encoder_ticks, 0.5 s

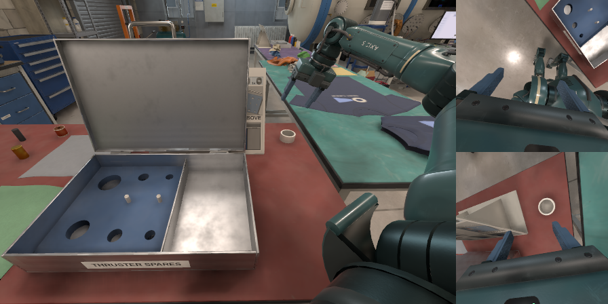R joints 129 71 -122 63 -71 84 -156, 498 -560 181, 31 14 -94, -51 -81 -28, 80. L joints 15 144 31 96 -23 115 -148, 227 269 443, 0 0 -100, 0 -100 0, 110. Torso joints 279. Base. Head -32 37. Camera 103 -45 421, 68 -42 -60, -52 -85 0
3515,2853,663,2766,1243,3004,274,80,2219,3687,2402,3145,1788,3358,365,110,279,0,0,2048,1688,2471

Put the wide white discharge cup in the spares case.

3386,2802,660,2749,1140,2954,235,80,2220,3686,2402,3147,1788,3357,366,110,279,0,0,2048,1689,2471
